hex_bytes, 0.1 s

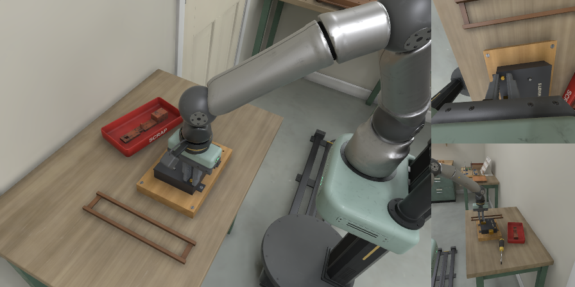R 12 585 445, 0 100 0, -88 0 48, 14. Camera 665, 9 72 69, 99 -12 0

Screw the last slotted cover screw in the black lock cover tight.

7FA8097FC7FC80055BDFD
